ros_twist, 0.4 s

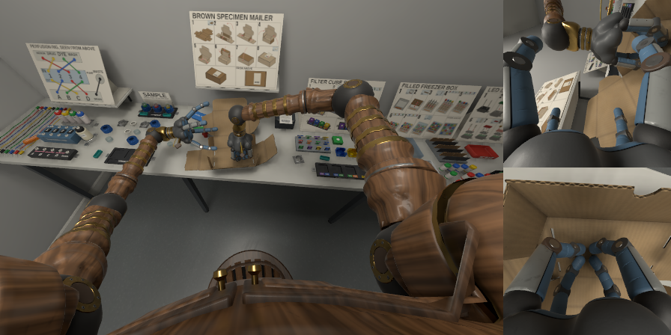R 695 -33 17, 0 0 -100, 71 71 0, 17, tips 0 -18 175, 19 -1 175, 0 19 175, -19 0 176. L 768 108 187, -3 -99 11, -77 -5 -64, 195, tips 0 110 179, 109 0 179, 0 -109 179, -109 0 179. Base. Head -8 56. Camera 106 -7 762, 56 -8 -83, -14 -99 0

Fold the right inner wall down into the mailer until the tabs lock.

right_twist: {linear: {x: 0.001, y: -0.001, z: -0.001}, angular: {x: 0.00, y: 0.00, z: 0.00}}
right_gripper: {position: 0.029}
right_thumb: {thumb_x: 0.000, thumb_y: 0.000, thumb_z: 0.000}
right_index: {index_x: 0.000, index_y: 0.000, index_z: 0.000}
right_middle: {middle_x: 0.000, middle_y: 0.000, middle_z: 0.000}
right_ring: {ring_x: 0.000, ring_y: 0.000, ring_z: 0.000}
left_twist: {linear: {x: -0.029, y: -0.004, z: -0.054}, angular: {x: 0.00, y: 0.20, z: -0.03}}
left_gripper: {position: 0.195}
left_thumb: {thumb_x: 0.000, thumb_y: 0.000, thumb_z: 0.000}
left_index: {index_x: 0.000, index_y: 0.000, index_z: 0.000}
left_middle: {middle_x: 0.000, middle_y: 0.000, middle_z: 0.000}
left_ring: {ring_x: 0.000, ring_y: 0.000, ring_z: 0.000}
cmd_vel: {linear: {x: 0.000, y: 0.000}, angular: {z: 0.000}}
head: {pan: 0.00, tilt: 0.00}
